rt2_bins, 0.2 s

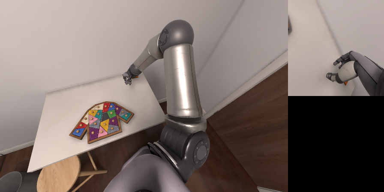R 552 -268 75, -1 1 -100, 99 11 0, 17, tips 13 18 105, 13 61 105, 5 36 63, -8 34 55. Base. Head -40 55. Camera 106 -48 602, 43 -36 -82, -64 -77 0

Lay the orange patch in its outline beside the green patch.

0 151 94 127 128 128 94 200 128 128 128 128 128 128 128 128 128 128 128 128 128 128 128 128 128
